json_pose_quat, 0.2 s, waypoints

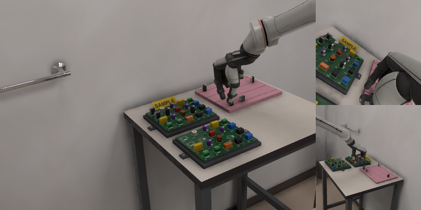R 644 7 77, 4 1 -100, 100 2 4, 4, tips 21 48 177, 22 85 178, 9 62 106, -14 57 94, -30 56 85. Base. Camera -331 739 654, 81 -39 -44, -47 -88 -8
{"arm": {"position": [0.644, 0.007, 0.077], "rotation": [0.010, 0.701, 0.713, 0.019], "gripper": 0.004, "thumb": [0.021, 0.048, 0.177], "index": [0.022, 0.085, 0.178], "middle": [0.009, 0.062, 0.106], "ring": [-0.014, 0.057, 0.094], "little": [-0.030, 0.056, 0.085]}, "base": [0.000, 0.000, 0.000]}

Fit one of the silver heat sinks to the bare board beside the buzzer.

{"arm": {"position": [0.668, -0.028, 0.076], "rotation": [0.016, 0.699, 0.715, 0.020], "index": [0.023, 0.084, 0.178], "ring": [-0.014, 0.057, 0.093], "little": [-0.030, 0.056, 0.084]}}
